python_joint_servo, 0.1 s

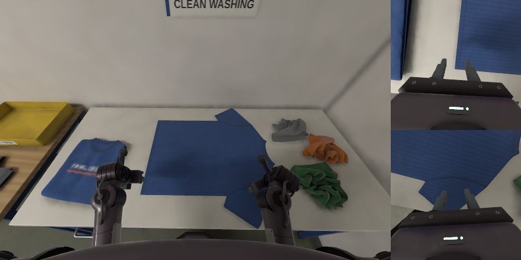R joints -24 -5 2 125 36 -89 -60, 349 -262 902, 21 3 -98, 33 -94 4, 43. L joints -22 -9 11 122 -2 -83 -12, 389 267 899, 29 0 -96, 0 -100 0, 45. Torso joints 844. Base. Head 0 50. Camera 129 0 1551, 64 0 -77, 0 -100 0
right.servo_j([-0.426, -0.087, 0.035, 2.190, 0.623, -1.545, -1.040])
right.gripper.move(0.043)
left.servo_j([-0.382, -0.155, 0.194, 2.136, -0.034, -1.441, -0.211])
left.gripper.move(0.045)
torso.move(0.844)
base.move(0.000, 0.000, 0.000)
head.move(-0.001, 0.871)

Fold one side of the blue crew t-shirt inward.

right.servo_j([-0.450, -0.132, 0.074, 2.188, 0.551, -1.541, -1.168])
left.servo_j([-0.403, -0.163, 0.188, 2.115, -0.038, -1.383, -0.216])
